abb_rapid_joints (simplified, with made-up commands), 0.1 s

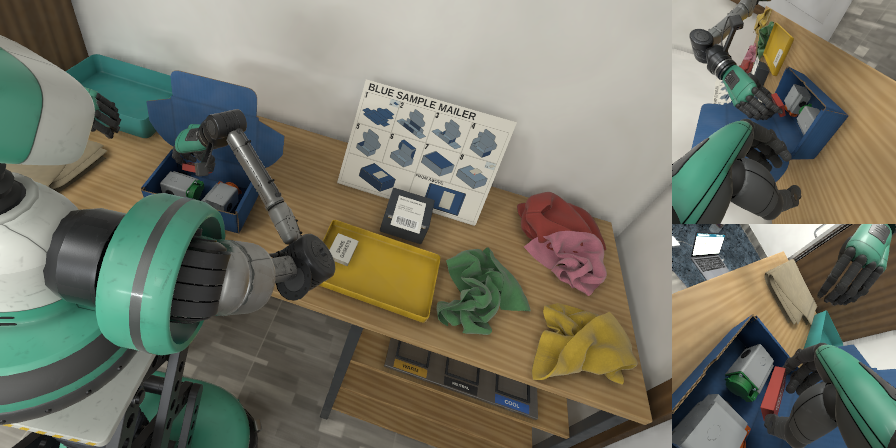R joints 47 29 -42 106 59 -73 -43, 509 -26 134, 34 -2 -94, 7 100 1, 43, tips 16 19 124, 21 87 125, 4 67 123, -12 72 122, -27 75 109. L joints 29 34 -4 113 73 -92 -74, 495 200 190, 47 -5 -88, 9 100 0, 31, tips 15 -24 124, 21 -70 125, 4 -70 125, -13 -70 122, -27 -72 109. Torso joints 254. Base. Camera -229 -397 854, 67 1 -75, 17 -98 14
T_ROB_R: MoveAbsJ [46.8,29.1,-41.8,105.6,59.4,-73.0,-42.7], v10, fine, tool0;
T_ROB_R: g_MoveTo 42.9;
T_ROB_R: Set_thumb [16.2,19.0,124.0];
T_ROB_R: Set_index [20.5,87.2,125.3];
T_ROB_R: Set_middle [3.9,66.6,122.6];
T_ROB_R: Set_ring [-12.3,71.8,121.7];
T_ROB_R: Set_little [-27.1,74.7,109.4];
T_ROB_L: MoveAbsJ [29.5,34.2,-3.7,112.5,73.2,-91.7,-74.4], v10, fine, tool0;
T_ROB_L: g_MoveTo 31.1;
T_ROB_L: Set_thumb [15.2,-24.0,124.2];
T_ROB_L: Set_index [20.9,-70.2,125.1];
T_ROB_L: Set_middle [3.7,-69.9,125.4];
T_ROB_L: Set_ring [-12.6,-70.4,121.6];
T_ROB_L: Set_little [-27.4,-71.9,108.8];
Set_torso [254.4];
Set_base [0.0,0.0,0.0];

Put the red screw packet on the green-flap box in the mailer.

T_ROB_R: MoveAbsJ [47.3,24.1,-45.6,103.8,54.3,-71.5,-39.5], v300, fine, tool0;
T_ROB_R: g_MoveTo 28.1;
T_ROB_R: Set_thumb [20.6,52.3,113.0];
T_ROB_R: Set_index [20.5,52.2,119.2];
T_ROB_R: Set_middle [3.9,67.1,122.5];
T_ROB_R: Set_ring [-12.3,72.5,121.7];
T_ROB_R: Set_little [-27.1,74.6,109.4];
T_ROB_L: MoveAbsJ [29.5,34.2,-3.7,112.6,73.2,-91.7,-74.4], v10, fine, tool0;
T_ROB_L: g_MoveTo 31.3;
T_ROB_L: Set_thumb [15.5,-23.8,124.0];
T_ROB_L: Set_middle [3.7,-70.3,125.6];
T_ROB_L: Set_ring [-12.6,-69.8,121.6];
T_ROB_L: Set_little [-27.4,-71.5,108.8];
Set_base [0.0,-0.1,0.0];
